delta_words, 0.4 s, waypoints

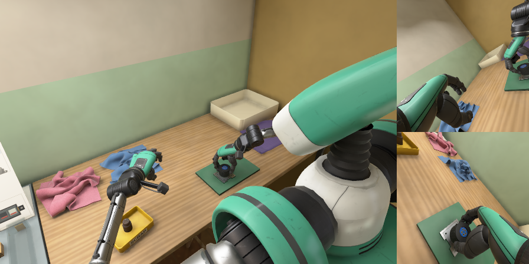R 99 682 739, 1 100 0, -87 1 49, 39, tips 15 20 124, 24 74 125, 6 74 125, -10 43 56, -22 42 51. L -161 567 628, 9 81 57, -14 58 -80, 46, tips 15 -16 124, 24 -77 125, 6 -77 125, -10 -40 66, -22 -39 59. Base. Camera 1530, -1 55 83, 100 2 0

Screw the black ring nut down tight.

R down 3 away 2 tipaway 1 cw 51 close 14t502517497i498492499m500492498r500500500l500500499 L right 0 open 1t500501500m500499500r500500500l501500500 B500500500
